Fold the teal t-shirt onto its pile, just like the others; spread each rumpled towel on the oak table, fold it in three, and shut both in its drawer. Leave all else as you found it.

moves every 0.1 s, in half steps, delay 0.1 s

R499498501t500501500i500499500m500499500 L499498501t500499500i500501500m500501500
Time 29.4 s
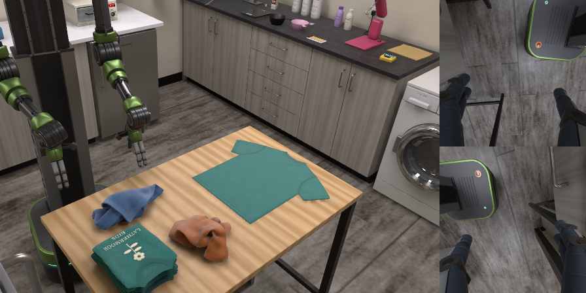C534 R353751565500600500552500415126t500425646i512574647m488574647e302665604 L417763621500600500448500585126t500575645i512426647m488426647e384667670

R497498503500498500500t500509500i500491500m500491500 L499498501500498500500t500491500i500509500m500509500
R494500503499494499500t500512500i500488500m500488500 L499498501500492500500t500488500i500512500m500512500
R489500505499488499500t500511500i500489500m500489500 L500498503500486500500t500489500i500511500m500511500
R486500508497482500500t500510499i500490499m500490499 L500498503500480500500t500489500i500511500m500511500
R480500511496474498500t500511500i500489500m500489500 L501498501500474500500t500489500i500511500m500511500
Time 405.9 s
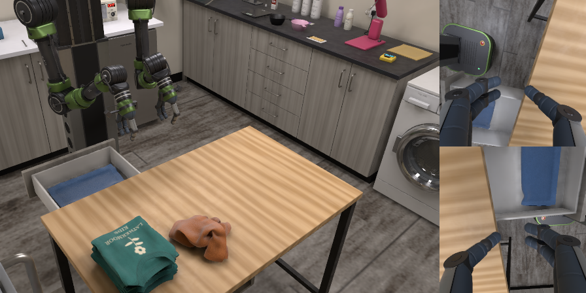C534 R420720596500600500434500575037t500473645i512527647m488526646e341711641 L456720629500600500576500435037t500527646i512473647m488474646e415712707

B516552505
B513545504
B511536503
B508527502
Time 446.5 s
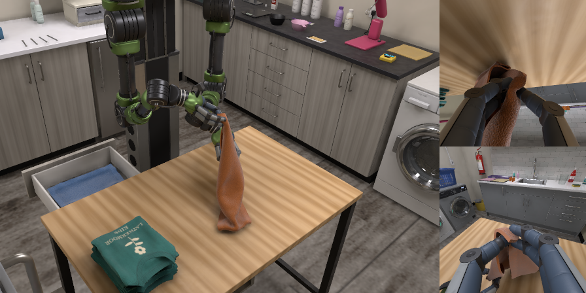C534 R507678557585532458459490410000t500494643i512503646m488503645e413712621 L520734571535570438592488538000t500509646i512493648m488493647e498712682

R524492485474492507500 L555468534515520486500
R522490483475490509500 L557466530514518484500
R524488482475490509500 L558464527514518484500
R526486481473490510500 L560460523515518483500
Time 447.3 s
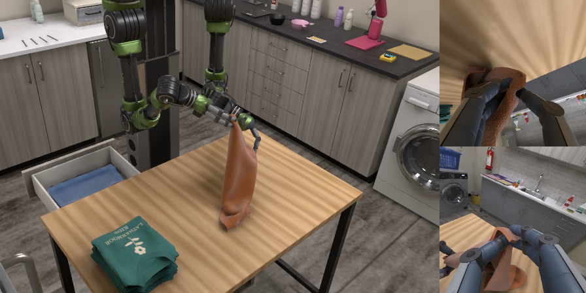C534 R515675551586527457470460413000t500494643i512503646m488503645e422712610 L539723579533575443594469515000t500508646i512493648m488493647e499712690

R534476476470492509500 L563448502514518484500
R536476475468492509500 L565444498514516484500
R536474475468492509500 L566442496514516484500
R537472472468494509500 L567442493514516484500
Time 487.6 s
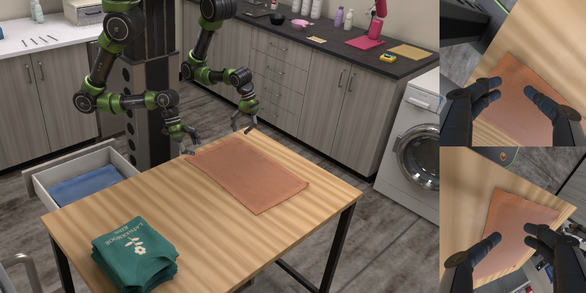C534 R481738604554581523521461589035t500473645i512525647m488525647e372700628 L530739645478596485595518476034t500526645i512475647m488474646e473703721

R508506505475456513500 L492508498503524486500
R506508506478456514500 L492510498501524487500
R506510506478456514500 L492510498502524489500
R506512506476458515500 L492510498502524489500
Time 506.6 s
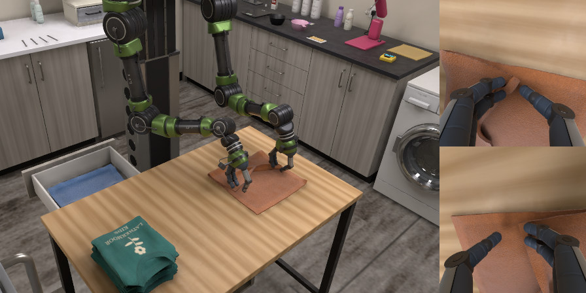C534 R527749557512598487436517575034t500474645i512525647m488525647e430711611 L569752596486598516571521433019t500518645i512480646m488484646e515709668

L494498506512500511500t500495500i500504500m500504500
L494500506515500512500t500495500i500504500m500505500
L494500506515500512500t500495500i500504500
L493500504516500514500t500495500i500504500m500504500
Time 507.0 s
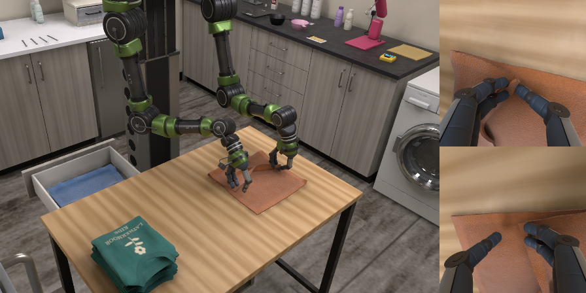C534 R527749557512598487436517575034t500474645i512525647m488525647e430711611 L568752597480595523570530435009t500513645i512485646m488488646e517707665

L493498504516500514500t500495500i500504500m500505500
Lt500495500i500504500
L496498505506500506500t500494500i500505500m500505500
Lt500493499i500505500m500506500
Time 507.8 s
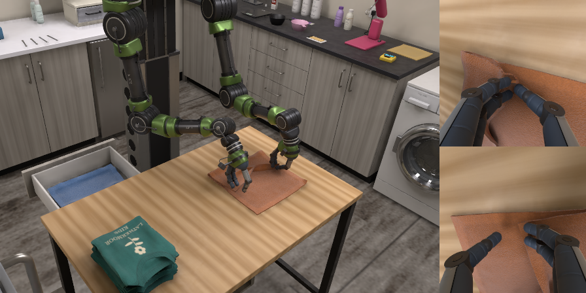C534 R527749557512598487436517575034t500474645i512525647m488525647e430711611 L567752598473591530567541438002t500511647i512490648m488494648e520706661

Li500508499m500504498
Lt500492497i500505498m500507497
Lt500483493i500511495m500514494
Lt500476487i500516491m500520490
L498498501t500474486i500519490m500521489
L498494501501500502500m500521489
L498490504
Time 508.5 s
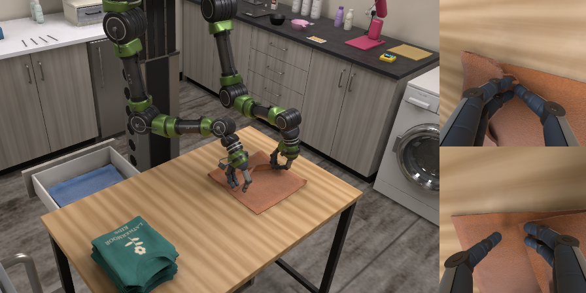C534 R527749557512598487436517575034t500474645i512525647m488525647e430711611 L567752598473591530567541438000t500510647i512491647m488495648e520705661

L496482505504500502500
L497478507507498503500
L495476508508498505500
L494476509508498505500
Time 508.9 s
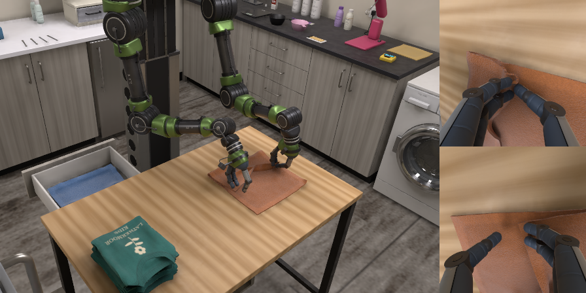C534 R527749557512598487436517575034t500474645i512525647m488525647e430711611 L567749598471590532567543439000t500510647i512491648m488496648e521705660

L493476512509498506500
L491478513509500506500
L489480516510500508500
L488482518508500509500
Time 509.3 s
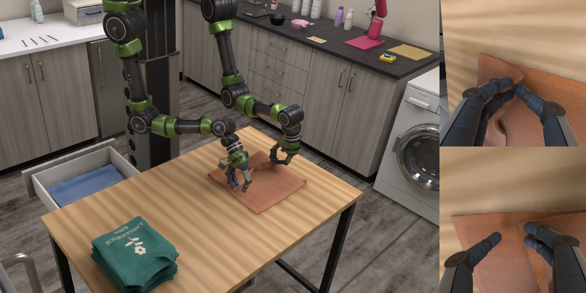C534 R527749557512598487436517575034t500474645i512525647m488525647e430711611 L566746600468588536566548442000t500510647i512491648m488496648e522704659

L484484520508500509500
L484486522510500508500
L482488524510500508500
L481488526510500508500
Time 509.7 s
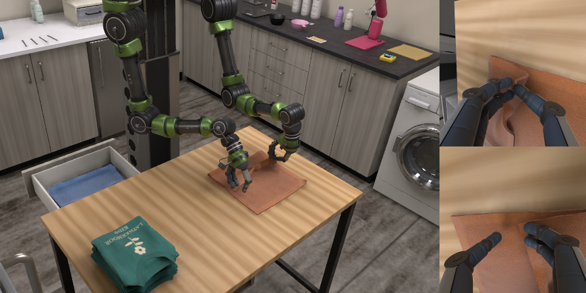C534 R527749557512598487436517575034t500474645i512525647m488525647e430711611 L564743603464584540563554444000t500510647i512491648m488496648e522704658

L482490524507500507500
L486492519506500506500t500480489m500514492
L490496514
hold
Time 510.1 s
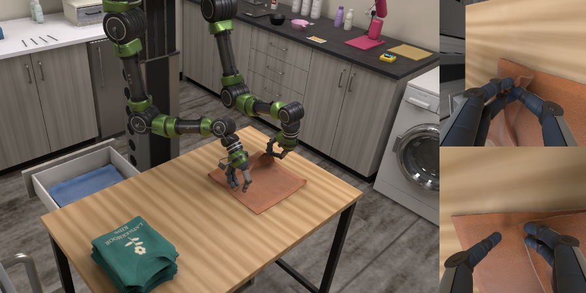C534 R527749557512598487436517575034t500474645i512525647m488525647e430711611 L561742606461581544561558447000t500506645i512493647m488502646e522705659

hold
hold
L498498501
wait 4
L498498501
hold
hold
R498498501502498503500 L495494503498500497500
R499496503508498509500 L492492505495500496500
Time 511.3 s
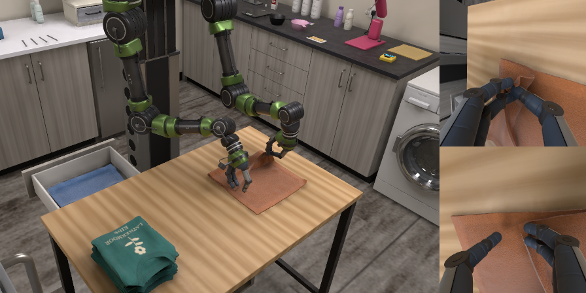C534 R527749557512598487436517575034t500474645i512525647m488525647e430711611 L561742607461581544561559447000t500506645i512493647m488502646e522705659

R500492504514496515500 L488488508494500494500
R500492504519496519500 L487486509492498491500
R502490506523494521500 L485484510492498491500
R500492507527494523500 L483484511489498490500
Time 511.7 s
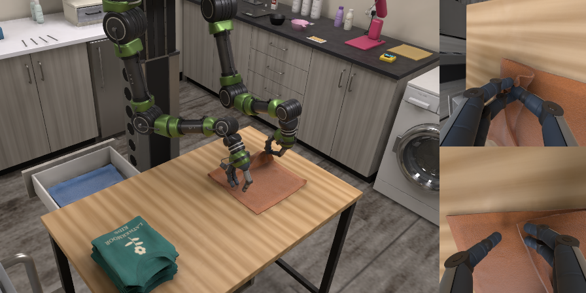C534 R527749558506600493434509574034t500474645i512525647m488525647e434711609 L560741608463583542563555445000t500506645i512493647m488502646e520706662

R500490507527494523500 L483482511489498490500
R500490507526494526500 L484484512489498490500
R500492507526492526500 L484482512489498490500
R500492507526490526500 L484482512489500490500
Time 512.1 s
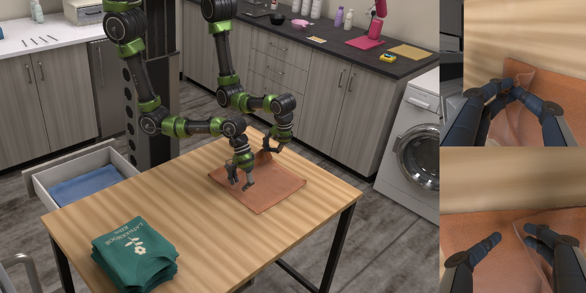C534 R527748559493599507432490572034t500474645i512525647m488525647e442708604 L557738609467587536566549443000t500506645i512493647m488502646e516708666

R499494506523490525500 L483482511491500489500
R499496506523490525500 L483484511491498489500
R499498506523490525500 L483482511491498489500
R500500507525490527500 L483482511489498490500
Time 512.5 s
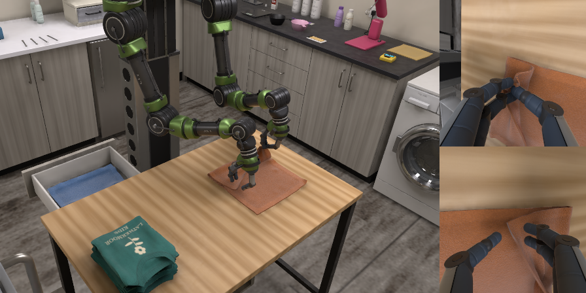C534 R527747560478596520431470566034t500474645i512525647m488525647e451704599 L555736611472591531569541441000t500506645i512493647m488502646e513709670

R499502506523490525500 L483482511489498490500
R499504506522490524500 L486486511490498492500
R499504506517490520500 L488488510492500491500
R499504506514492515500 L488490508494500494500
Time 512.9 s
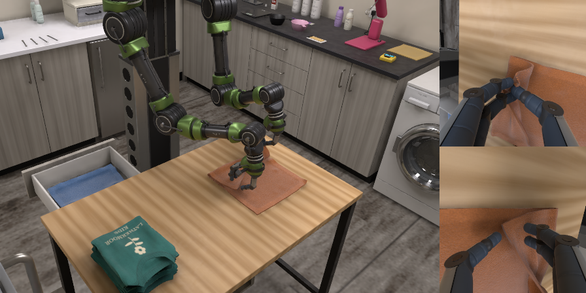C534 R527747561463588530433453557034t500474645i512525647m488525647e459700594 L553733612477594525572534440000t500506645i512493647m488502646e510711674

R498502504508496509500 Li500517492
hold
L497498502499500498500
L498498501
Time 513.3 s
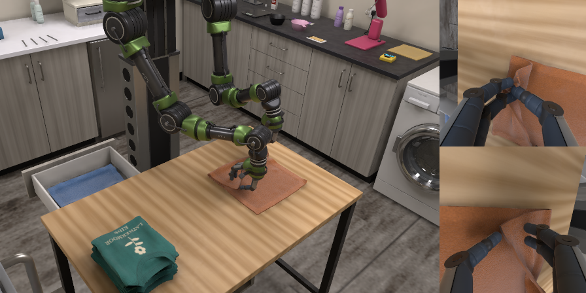C534 R526748562457583534435445552034t500474645i512525647m488525647e463697592 L552732613479595523573531439000t500506645i512493647m488502646e508711676

R498498501500500500500
hold
R498500501501500502500
R503502505503500505500
R508504512508502509500
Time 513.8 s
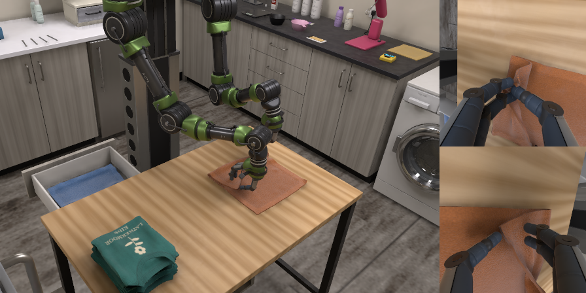C534 R526748562456583534435444552034t500474645i512525647m488525647e463697592 L552732613480595523573530439000t500506645i512493647m488502646e508711676

R510504515509502511500
R506504517510502512500
R500500519510502512500
R496498519509502511500
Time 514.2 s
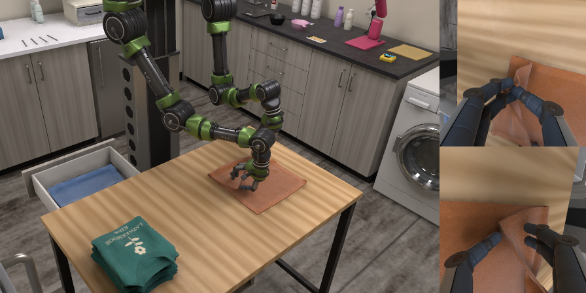C534 R528749564452579539439439549034t500474645i512525647m488525647e466694591 L552732613480595523573530439000t500506645i512493647m488502646e508711676

R491498520508502509500
R489498519507500507500
R486498519506500506500
R485498517504500507500
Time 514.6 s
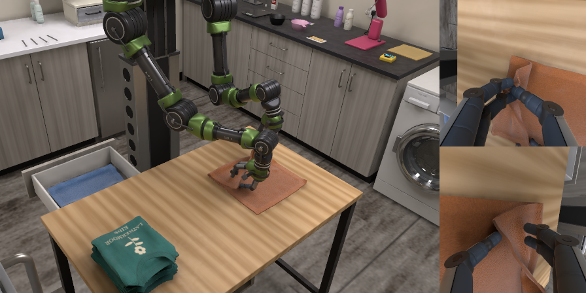C534 R527748567448574543443433547034t500474645i512525647m488525647e468693590 L552732613480595523573530439000t500506645i512493647m488502646e508711676

hold
hold
R495500503
hold
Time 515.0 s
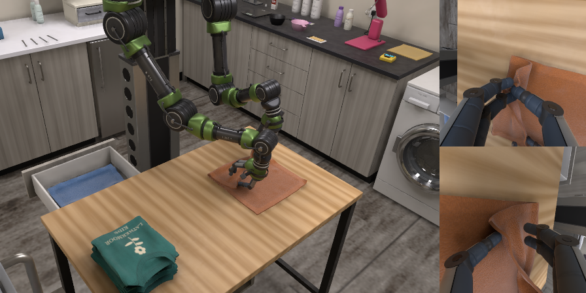C534 R525748569446572544445430546034t500474645i512525647m488525647e468693591 L552732613480595523573530439000t500506645i512493647m488502646e508711676

hold
hold
R499500498t500504500i500496500m500496500
R501500497t500505500i500495500m500495500
R502502496t500505500i500495500m500495500
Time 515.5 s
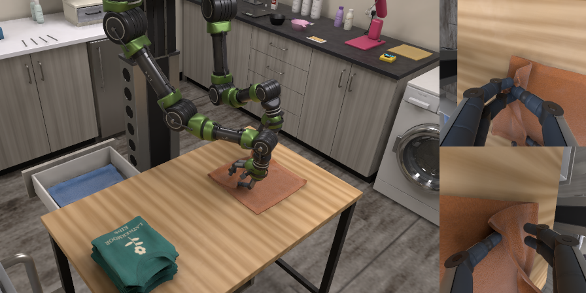C534 R525749569446572544445430546033t500474645i512525647m488525647e468693591 L552732613480595523573530439000t500506645i512493647m488502646e508711676

R504502495t500505500i500495500m500495500
R504502495t500505500i500495500m500495500
R505502497t500505500i500495500m500495500
R503504498t500505500i500495500m500495500
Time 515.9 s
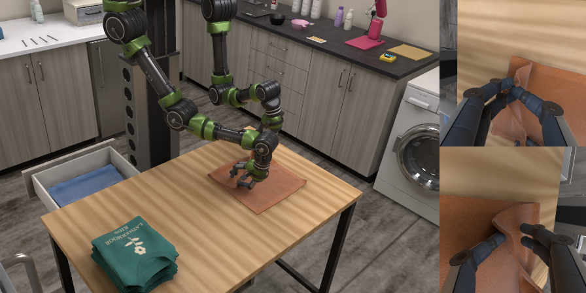C534 R526749568446572544445430546021t500481645i512519647m488519647e469693590 L552732613480595523573530439000t500506645i512493647m488502646e508711676

R503504498t500505500i500495500m500495500
R502504496t500505500i500495500m500495500
R504502495t500505500i500495500m500495500
R504502495t500505500i500495500m500495500
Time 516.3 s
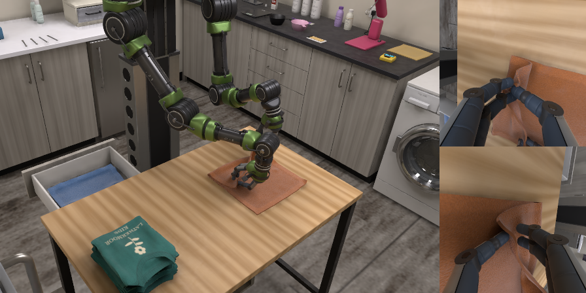C534 R527750568446572544445430546010t500486645i512513647m488513647e470692590 L552732613480595523573530439000t500506645i512493647m488502646e508711676

R503502498t500505500i500495500m500495500
R502502499t500505500i500495500m500495500
Rt500505500i500495500m500494500
Rt500506500i500494500m500494500
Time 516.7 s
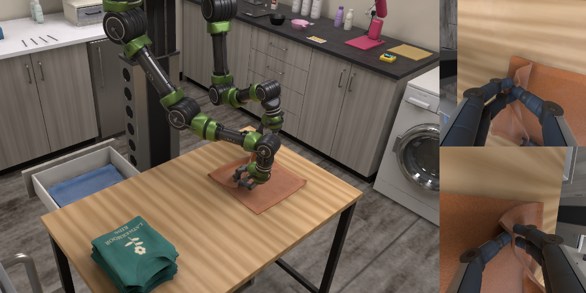C534 R527750567446572544445430546001t500491646i512509647m488509647e471691589 L552732613480595523573530439000t500506645i512493647m488502646e508711676

Rt500502499i500493499m500493499
Rt500504498i500494498m500494498
Rt500517492i500487494m500486494
Rt500528484i500479488m500478488
Rt500536476i500473483m500472483
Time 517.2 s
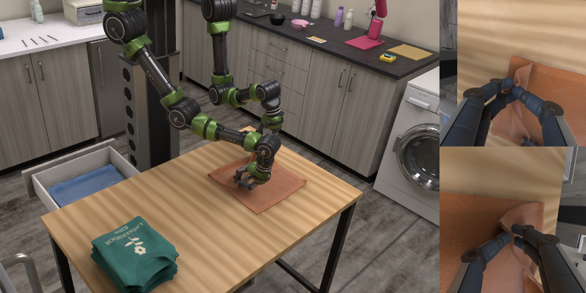C534 R528751567446572544445430546000t500492647i512506648m488506648e471691589 L552732613480595523573530439000t500506645i512493647m488502646e508711676

Rt500534477i500473484
Rm500473484
Rt500532479
hold
R493492504498500497500 L496496505499500498500
R487482509495502492500 L493494507
R478470517491502487500 L490488511495500496500
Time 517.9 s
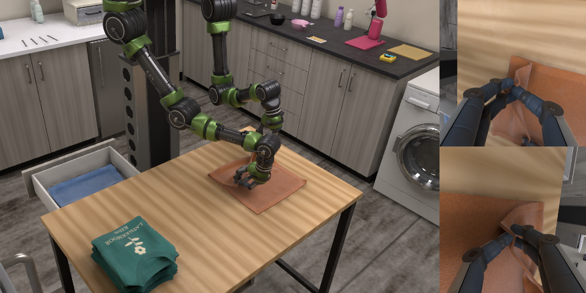C534 R528750567446572544445430546000t500494645i512505647m488505647e471691589 L552732613480595523573530439000t500506645i512493647m488502646e508711676

R469460522486504483500 L486484516494500494500
R463452528484506479500 L486482519493500493500
R460448530483506478500 L485480521493500493500
R460448533483506478500 L485480521493500493500
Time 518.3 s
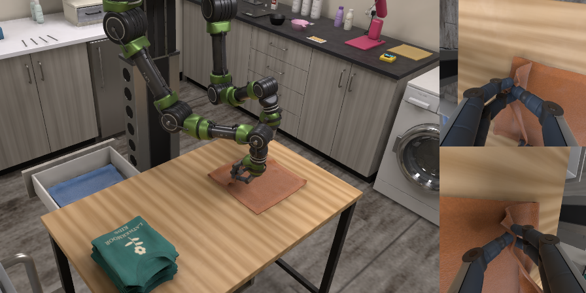C534 R524745570454579540440439551000t500494645i512505647m488505647e462698594 L551730615482596520574527438000t500506645i512493647m488502646e506712679

R458450534483506478500 L485480521491500494500
R458450534483506478500 L485480521491500494500
R459452536483506478500 L484480522493500493500
R457454537484506479500 L484480522494500494500
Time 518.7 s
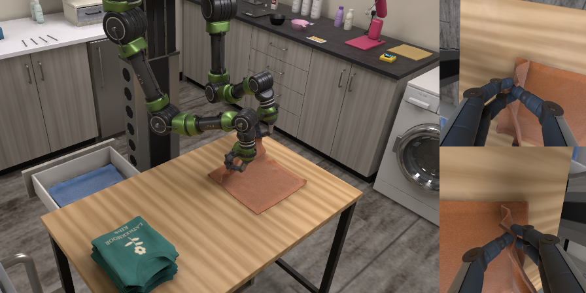C534 R518738575466588533434452559000t500494645i512505647m488505647e450705601 L549727618486598516575521437000t500506645i512493647m488502646e503712683

R458456539484504479500 L481480522494500494500
R458458539484504482500t500531479 L481480522493500493500
R461462539482504483500 L481482522493500493500
R461466539481504486500 L482484524493500493500
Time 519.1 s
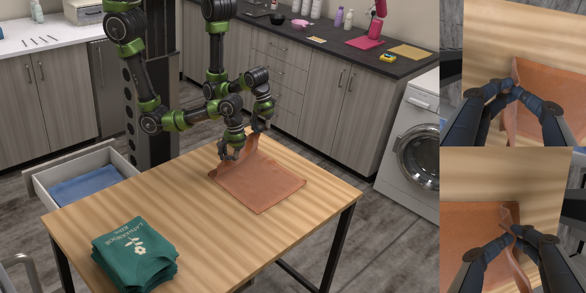C534 R512731580477594525431466564000t500494645i512505647m488505647e440709607 L546724621489599512575516436000t500506645i512493647m488502646e501712688

R461470539481504486500 L480486525491500494500
R461474539481504486500 L480488525491500494500
R461478539483504485500 L479490523494500494500
R464484537483504485500 L479494523494500494500
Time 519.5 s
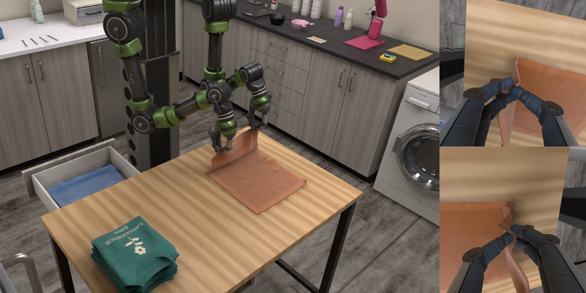C534 R507726586486598516430479569000t500495645i512505647m488505647e431711612 L543722625493599508576510436000t500506645i512493647m488502646e497712693

R466488536484504486500 L479498523494500494500
R469494534486504490500 L480504525494500494500
R471498533489502490500 L480508525494500494500
R472504530491502494500 L480514525495500496500
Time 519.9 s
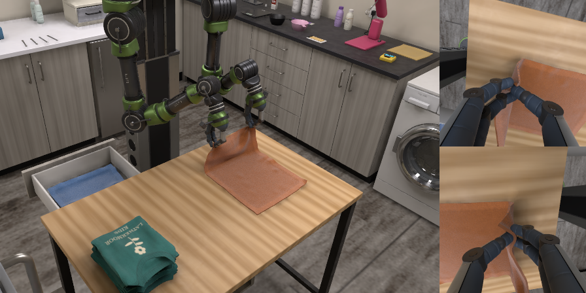C534 R501724591494600507431491572000t500495645i512505647m488505647e421712615 L541722628496600504576506435000t500506645i512493647m488502646e494712700

R474508526493502493500 L479516523495500496500
R475510523494502494500 L481520522495500496500
R478512521494502494500 L482518521
R483510518 L485516517496500498500
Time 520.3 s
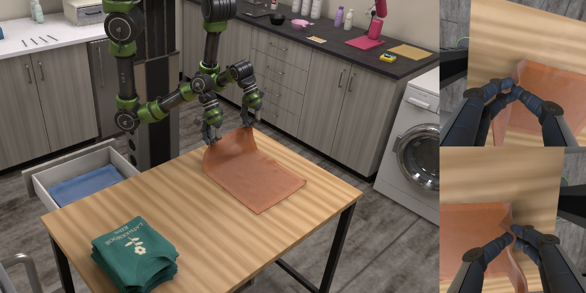C534 R498725596498600503431496573000t500495645i512505647m488505647e413712617 L538724632498600502576502435000t500506645i512493647m488502646e489710708

R487510513496502498500 L487512513
L491508508
R496504505499500498500 L496506505499500498500
R497500502 L498502501
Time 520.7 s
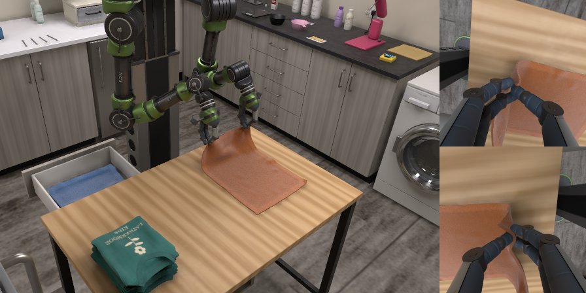C534 R495727598499600500432499573000t500495645i512505647m488505647e409712617 L536726634499600500576501435000t500505645i512493647m488502646e487708714

L498500501
hold
hold
hold
R504500495501500502500 L504500495504500502500
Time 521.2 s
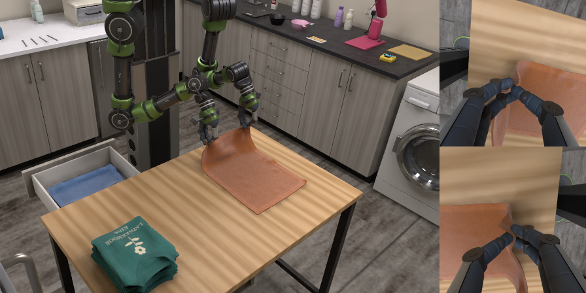C534 R495727598500600500432500573000t500495645i512505647m488505647e408712617 L536727634500600500576500435000t500505645i512493647m488502646e487708715

R510500489505500504500 L510500489506500506500
R518500479510500508500 L518500479510500508500
R525500472512500511500 L525500472512500511500
R528500466513500513500 L530500469515500512500
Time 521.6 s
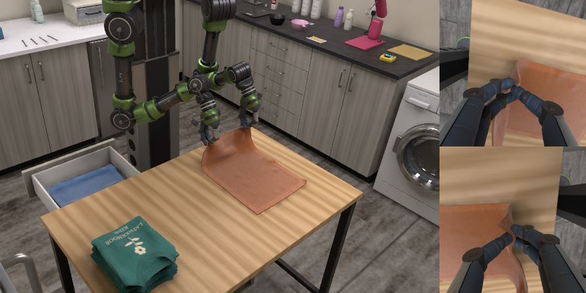C534 R496727597498600502432497573000t500495645i512505647m488505647e411712617 L537727633498600502576503435000t500505645i512493647m488502646e488709710

R529504464514500515500 L533502467516500514500
R529506464516500514500 L532504465517500515500
R531508463516500514500 L532506465517500515500
R531510463517500515500 L531510463517500515500
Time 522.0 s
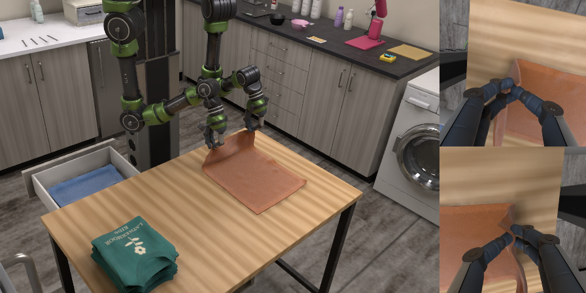C534 R501727591490599510433486573000t500495645i512505647m488505647e421712615 L542728628490599511576514436000t500505645i512493647m488502646e495712697

R531514463517500515500 L531512463517500515500
R531518463517500515500 L532518465517500515500
R531522463517502515500 L532520465517500515500
R531526463518502517500 L531526463517500515500
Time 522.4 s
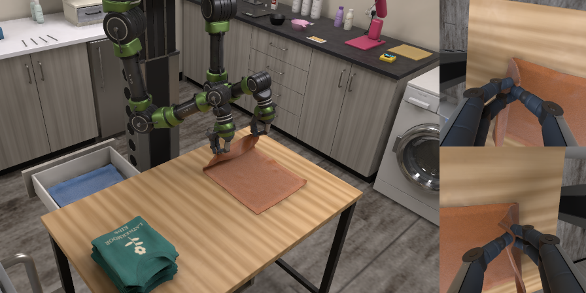C534 R506730586482596520434473571000t500495645i512505647m488505647e432711611 L547730622482596520574527438000t500505645i512493647m488502646e502712685

R531528463518500517500 L531528463519500514500
R531532466519500514500 L529532464520500516500
R529534467519500514500 L529534467518500517500
R527538468519500514500 L527536468517500515500
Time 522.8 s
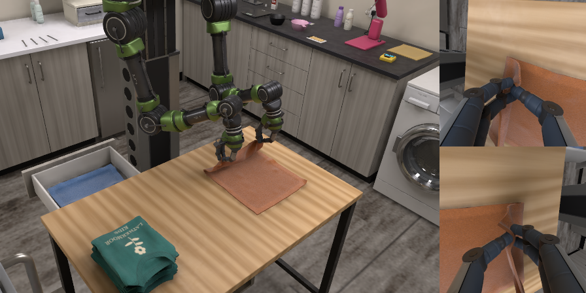C534 R511734580473592529438460567000t500495645i512505647m488505647e441709606 L552734616474592530571540442000t500505645i512493647m488502646e509711675

R525538469517500515500 L527538471517500515500
R523542473517500515500 L523542473517500515500
R522542474517500515500 L522544474517500515500
R521542477516500514500 L520542475516500514500
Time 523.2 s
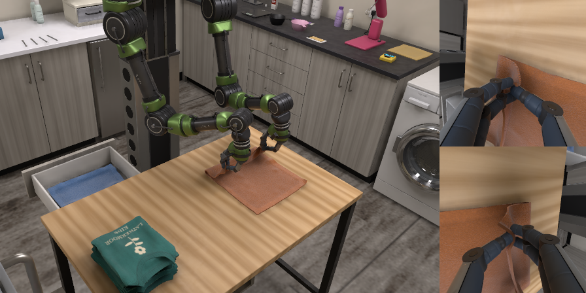C534 R515740575466586538442448563000t500495645i512505647m488505647e449706601 L556740612465585539567552446000t500505645i512492647m488502646e516708667

R518540476515500512500 L519540478515500512500
R514534481512500511500 L515534483511500510500
R510526486510500508500 L511526488510500508500
R506516494
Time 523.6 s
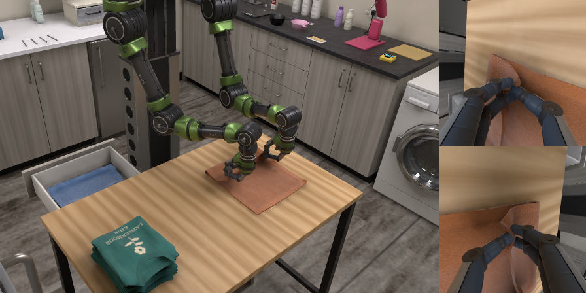C534 R519747572459579546446439558000t500495645i512505647m488505647e455702596 L559747608459579546562561451000t500505645i512492647m488502646e521705660

L502506496
hold
hold
hold
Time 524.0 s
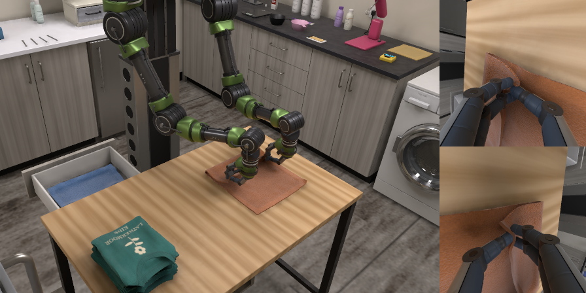C534 R519749571458577548447436556000t500495645i512505647m488505647e457701595 L560749607458577548561564453000t500505645i512492647m488502646e522704658

R501498497498502501500i500475486m500474485 L502498496497500499500t500482489
R503498493496502500500t500520487i500485491m500484490 L506496491494502499500t500490494i500509495m500504496
R505496490493502497500t500498497i500504498m500504497 L509496487492502498500t500507499i500495498m500487500
R505496490491502494500t500482500i500517500m500517499 L510496486490502495500t500519501i500484500m500482500
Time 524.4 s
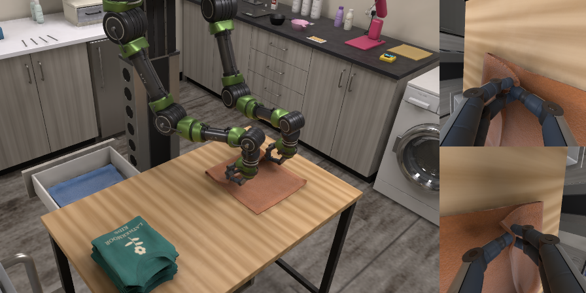C534 R520749570458577547448437557000t500495645i512505646m488505647e458700595 L561749606458577547561563452000t500505644i512492647m488500646e522704658

R505496490487502491500t500478501i500520500m500520500 L511498488485502488500t500522501i500482500m500477501
R503496491484502486500t500478502i500520501m500520501 L510500489482500483500m500482502
R503498491481500486500t500491501i500510501m500509501 L509502492478500481500t500507500i500493500
R503498491481500481500t500498500i500503500 L509502492477500479500i500498500
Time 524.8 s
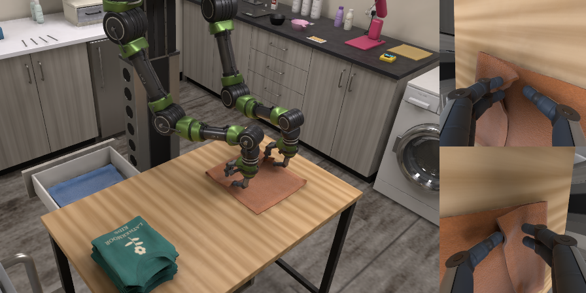C534 R521749568462583542445444562034t500473645i512524646m488525646e456701595 L563749604463583541564555446031t500526645i512476646m488479646e522704659

R505498490479500482500t500502500i500499500m500499500 L510502489474500478500
R507496488478500481500 L513502487474500478500
R509494485478500481500 L515500483473500477500
R510494482478500481500 L517500482475500476500
